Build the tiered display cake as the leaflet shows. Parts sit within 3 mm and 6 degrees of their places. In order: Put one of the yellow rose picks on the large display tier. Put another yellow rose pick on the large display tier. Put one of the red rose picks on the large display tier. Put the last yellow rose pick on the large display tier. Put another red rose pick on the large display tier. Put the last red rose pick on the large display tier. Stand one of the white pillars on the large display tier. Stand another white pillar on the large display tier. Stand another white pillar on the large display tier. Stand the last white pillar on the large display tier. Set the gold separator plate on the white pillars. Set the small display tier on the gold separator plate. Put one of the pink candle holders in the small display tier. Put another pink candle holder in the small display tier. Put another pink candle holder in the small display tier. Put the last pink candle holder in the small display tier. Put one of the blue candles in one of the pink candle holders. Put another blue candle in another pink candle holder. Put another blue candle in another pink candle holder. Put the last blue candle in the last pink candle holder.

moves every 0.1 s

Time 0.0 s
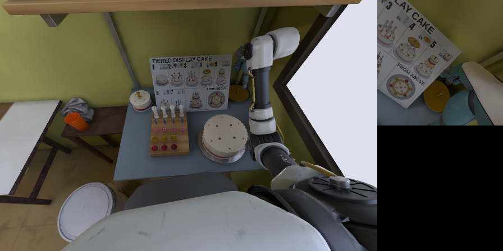C558 R553602379500600500483500599096t515488623i521606624m504606625r487607622l472604602e561609300 E491558

R499498499
E490492
E465472
E436449
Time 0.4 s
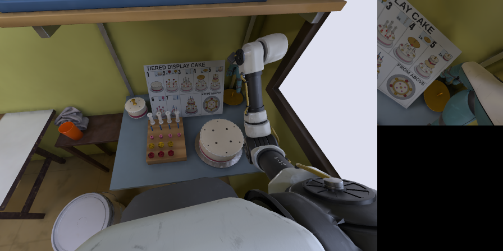C554 R542602382500600500476500597096t515488623i521606624m504606625r487607622l472604602e556610304 E486555

E418435
E422438
E446458
hold
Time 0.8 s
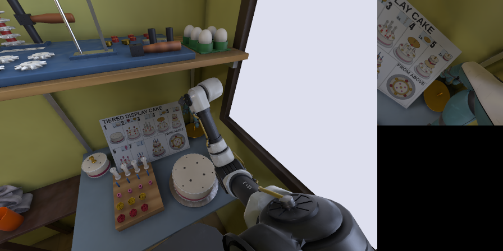C541 R497606385500600500449500586096t515488623i521606624m504606625r487607622l472604602e533614315 E469541

hold
hold
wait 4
Ri499500500m500493500r500499500
Ri497500500m500467494r500480501l501492504
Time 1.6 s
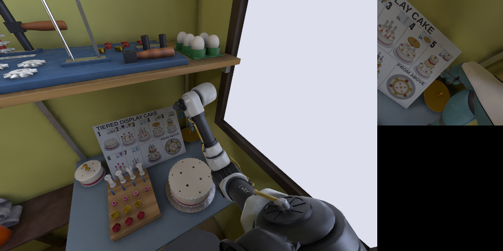C540 R494607385500600500447500585096t515488623i521606624m504605625r487606622l472604602e532615315 E468540

Ri495500500m501445473r501448487l503463506
Ri495500500m502450457r502438457l507439486
Rm502473461r502459447l506447460
Rr502487462l504474456
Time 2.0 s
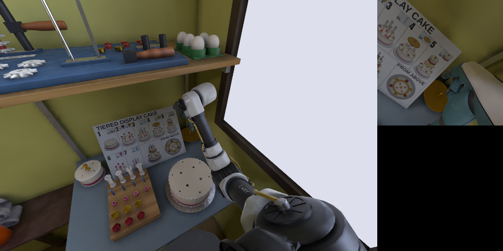C540 R494607385500600500447500585073t515488623i516605624m505547591r489544593l477551599e532615315 E468540

Rm501497492r501499488
Rm500500495r500500498
Rm500500496r500500498l501500498
Rr500501497l500501497
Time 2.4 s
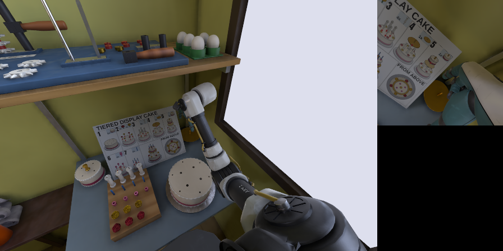C540 R494607385500600500447500585072t515488623i515605624m506544575r490540569l479538563e532615315 E468540

Rr500500498l500501497
Rr500500498
hold
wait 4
R499493498500498500500t500506502i500488502
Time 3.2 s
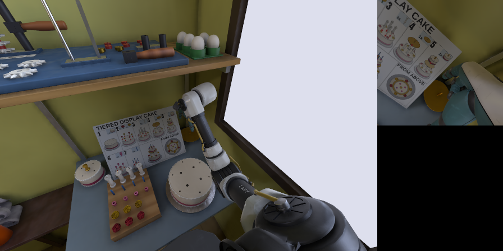C540 R494607385500600500447500585071t515488623i515605624m506543574r490540566l478539560e532615315 E468540

R498489497500496500500t500512502i500483502
R495493494501495500500t500511501i500485501
R492500492500495500500t500511500i500489500
R493502493t500509500i500489500
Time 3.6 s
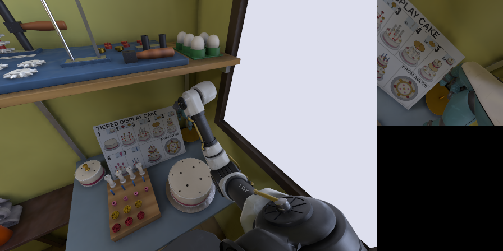C540 R492605383500600500441500581049t515501625i515587626m506543574r490540566l478539560e531614316 E468540

R497500497t500510500i500496500
Rt500510500i500496500
Rt500509500i500497500
Rt500504500i501490499m500500499r500500499l500500499
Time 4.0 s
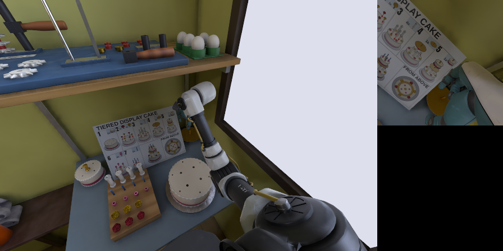C540 R492606383500600500441500581034t515513625i515580626m506543574r490540566l478539560e530614315 E468540

Ri500498500m500501500r500500501
R499497497t500506499i500493499m500500499r500500499
R498496497t500501499i500504500m500500501r500500501
Ri500503500
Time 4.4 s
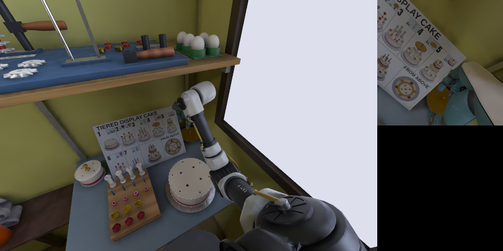C540 R491605383500600500441500581027t515517624i515575625m506544574r490540566l478539559e530614315 E468540

Rt500498500
hold
hold
B499501500
B495506500
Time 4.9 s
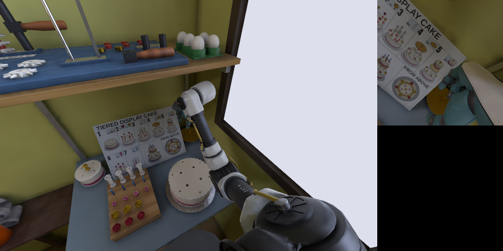C540 R491605383500600499441500581030t515515624i515578625m506544575r490540567l478539559e530614315 E468540

B489513500
R498497495501499500500 B483520500
B477527500
B472534500
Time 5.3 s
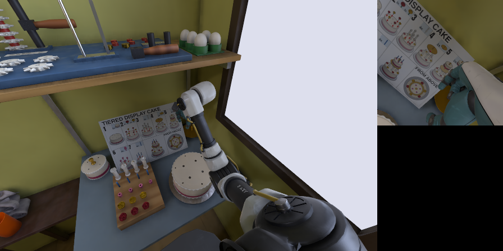C540 R491605381500600500440500580030t515515624i515578625m506544575r490540567l478539559e529615313 E468540

B468538500
B466541500
B464543500
B464543500
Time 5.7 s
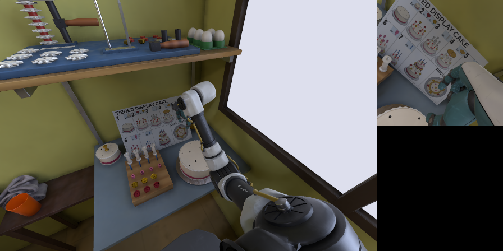C540 R491605382500600500440500580030t515515624i515578625m506544575r490540567l478539559e531614318 E468540

R500498499 B464542500
B466540500
B469537500
B474531500
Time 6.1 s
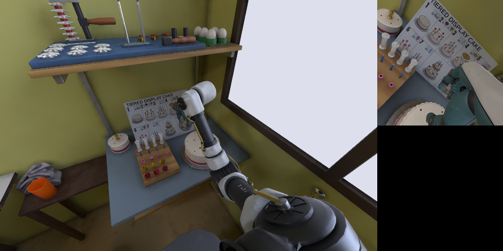C539 R492605383500600500440500580030t515515624i515578625m506544575r490540567l478539559e531614319 E468540

B479525500
B485518500
B491511500
hold
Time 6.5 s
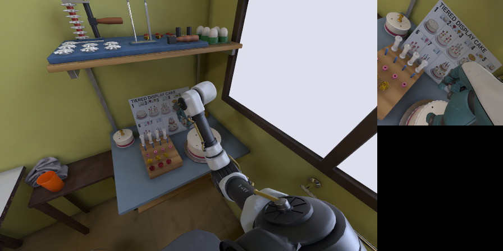C539 R492605383500600500440500580030t515515624i515578625m506544575r490540567l478539559e532614317 E468540

hold
R497498501500499500500
R493496498500497500500
R483502494500492500500
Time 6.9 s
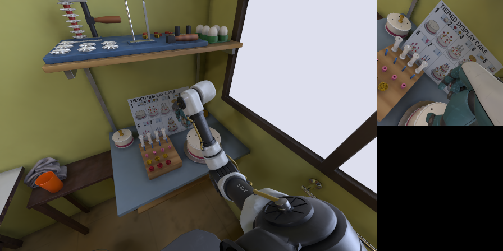C540 R490605382500600500438500578030t515515624i515578625m506544575r490540567l478539559e529614315 E468540

R473513492500486500500
R463524490500482500500
R455531488500480500500
R451537484500479500500
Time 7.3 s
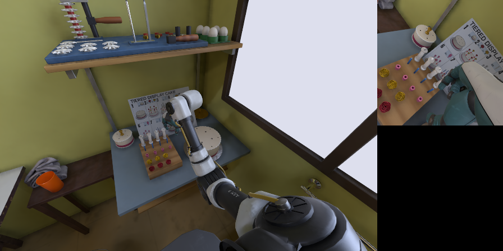C540 R473616379500600499419500559030t515515624i515578625m506544575r490540567l478539559e519617311 E468540

R452539480500480500500
R454540477501481500500
R455540476501482500500
R459540478500483500500
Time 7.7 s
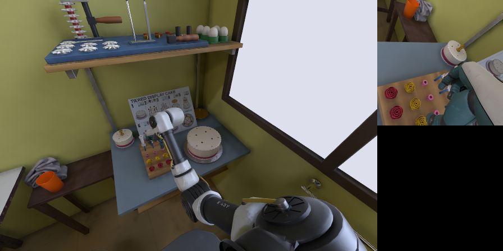C540 R454634370501600500406501534030t515515624i515578625m506544575r490540567l478539559e505620300 E468540

R466535482500486500500
R477527487500490501500
R487519492500494501500
R494509495
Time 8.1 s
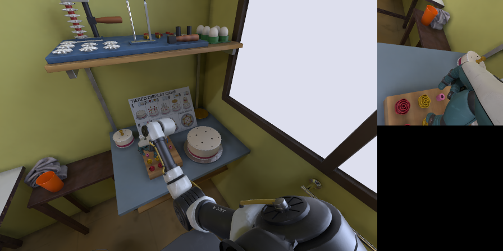C540 R446645365500600499402500521030t515515624i515578625m506544575r490540567l478539559e500621295 E468540

hold
R500498499501500500500
R500498499
hold
hold
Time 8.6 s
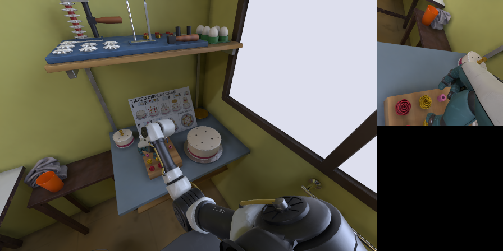C540 R446646365500600500402500521030t515515624i515578625m506544575r490540567l478539559e500621294 E468540

hold
R497508498t500506500i500495500
R495517498
R496522498i500495500
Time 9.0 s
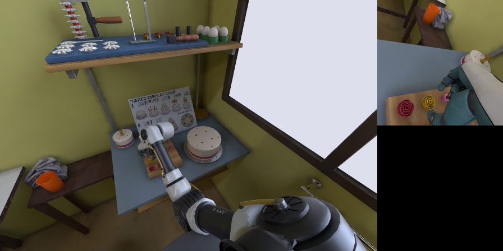C540 R445649365500600500402500521024t515520624i515574625m506544575r490540567l478539559e499621293 E468540

R499521498t500504500i500496500
R500516498t500503500i500496500
R500508499t500503500i500496500
R500502499t500504500i500496500
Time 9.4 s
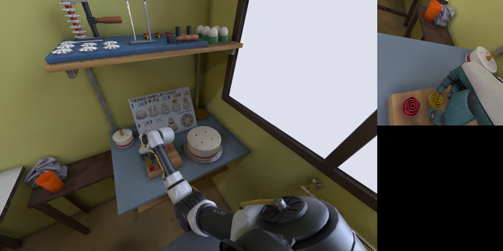C540 R444657365500600500402500521017t515524624i516569625m506544575r490540567l478539559e501622292 E468540

Ri500496500
Rt500504500i500495500
Rt500504500i500495500
Rt500503499i500497499m500500499r500500499
Rt500508498i500493498m500500497r500500497l501500498
R499499499t501512496i502488496
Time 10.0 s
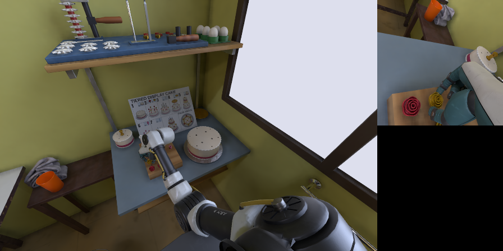C540 R444657365500600500402500521013t515526624i515566625m506544574r490540565l478539559e501623292 E468540

R499497499t501512497m500500497r500500497l501501497
R500488499t501513497i502487496m500500497r500500497
R500480499i501488497m500500497r500500497l501500498
R502478500m500500497r500500497l500500498
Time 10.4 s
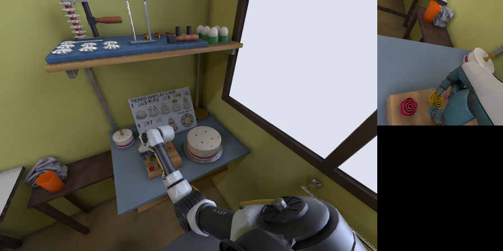C540 R444653365500600500402500521012t515527624i516565625m506544570r490540562l479540556e500622292 E468540

R506479503m500500497r500500497l500500498
R517481511
R528481521t501512497m500500497r500501497l500501498
R541482529499502500500
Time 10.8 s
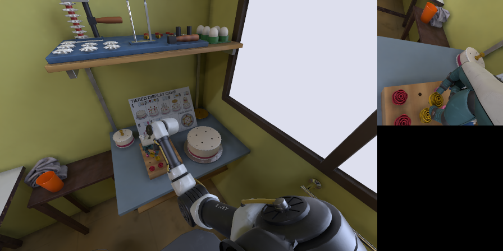C540 R451645370500600500402500521012t515528624i515566625m506544566r490540559l479540553e505621299 E468540

R549482534499504500500m500500497l500501498
R554483536500508500500
R554485535500513500500m500501498r499501499l500501499
R555488533500516500500
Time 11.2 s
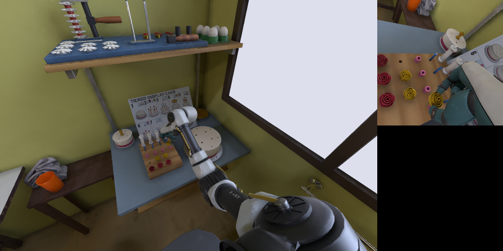C540 R473639385500600499405500532012t515528624i515566625m506544563r490541557l478541551e522618310 E468540

R555490533501516500500
R551492531501513500500r500502499
R544493527500510500500
R533497521500507500500
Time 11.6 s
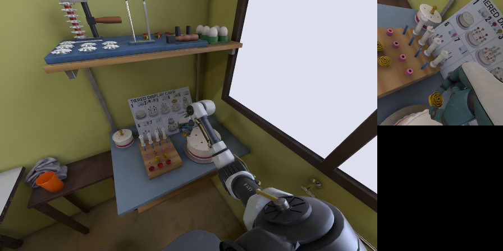C540 R492636397500600499413500549012t515528624i515566625m506545563r490543556l478542551e539612317 E468540

R520501513500504499500
R509501505501502499500
hold
hold
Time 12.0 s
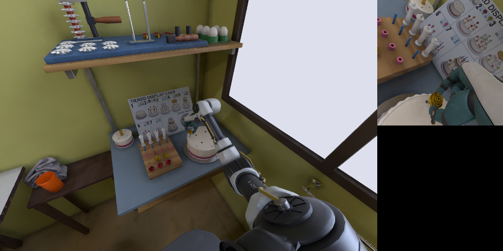C540 R500637403500600500416500554012t515528624i515566625m506545563r490543556l478542551e542611318 E468540

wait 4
R499498498
hold
hold
R500498498
hold
R499499498
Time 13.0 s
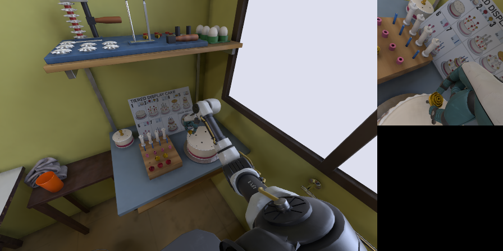C540 R500637402500600500416500554012t515528624i515566625m506545563r490543556l478542551e542611318 E468540

R498501499500500501500
R497503499
R499504499
R500504498
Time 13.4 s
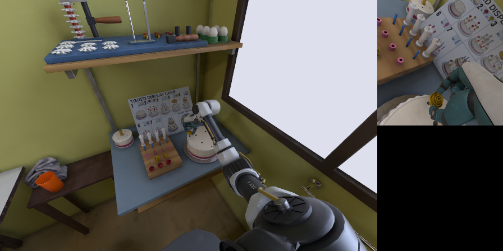C540 R499638402499600500416500554012t515528624i515566625m506545563r490543556l478542551e541611318 E468540

R500504498
R499504498
R499504499
R500504499
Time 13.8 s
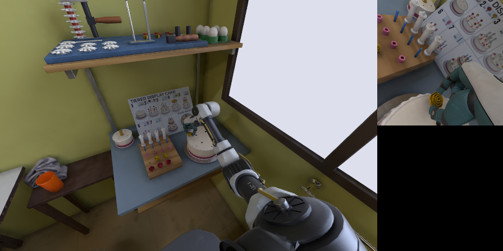C540 R499641402499600500416500554012t515528624i515566625m506545563r490543556l478542551e541612317 E468540

R500504499
R500504498
R499502498
R499501498
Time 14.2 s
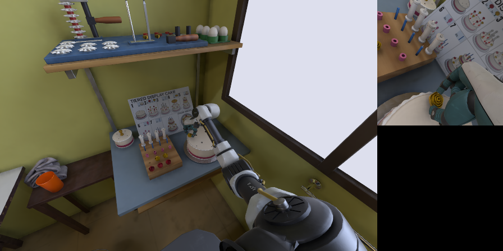C540 R499643402499600500416500554012t515528624i515566625m506545563r490543556l478542551e541612317 E468540

hold
hold
Rt501511498i502488497
Rt501505499i501495499
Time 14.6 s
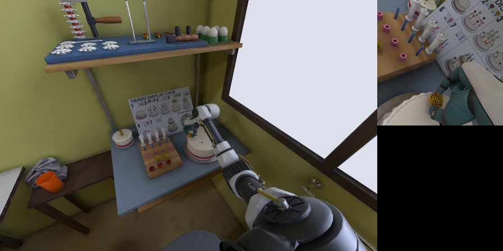C540 R499644402499600500416500554012t515527624i515566625m506545563r490543556l478542551e541613317 E468540

Rt500499500i500501500
R500499499t500498500i500503500
Rt500496500i500504500
Rt500491500i500509500m500499504r500499502l500499501
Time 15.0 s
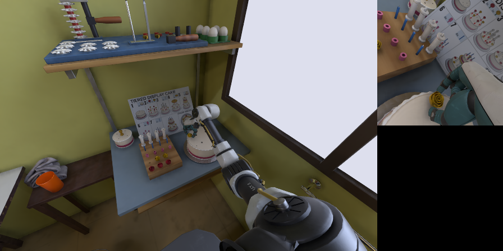C540 R499644402499600499416500554018t515524624i515569625m506545563r490543556l478542551e541613317 E468540

Rt500493500i500507500m500498507r500498506l501498505
Rm500498507r500499504l500499504
Rm500500506r500497504l501499506
Rm500501505r500498504
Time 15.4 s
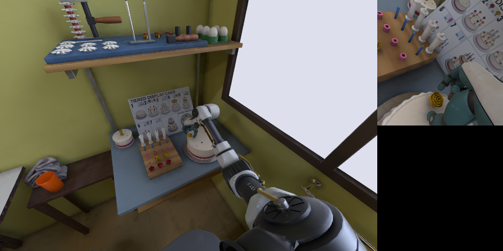C540 R499644402499600500416500554026t515518624i515575625m506543571r490540562l478540557e541613317 E468540

Rl501499503
R497493497
R493486494500499500500r500500502l500500501
R481488485500496500500l500500501
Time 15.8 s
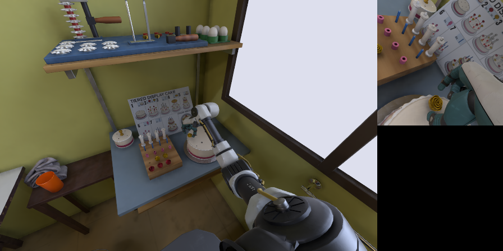C540 R497641401499600500415500553026t515518624i515575625m506544574r490539565l479539559e540613317 E468540

R467497475500494500500r500501501
R455507465500494499500r500501501
R448513459500494499500
R449516458500494500500
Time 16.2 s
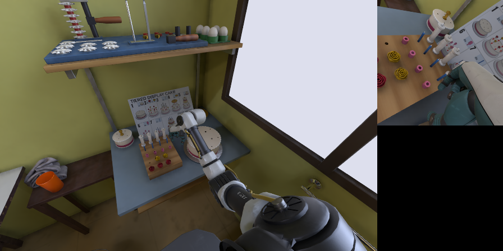C540 R478645387500600500411500545026t515518624i515575625m506544574r490540566l479539560e529619309 E468540

R452516460500495500500
R464513469500495500500
R476512479500495500500
R488508489
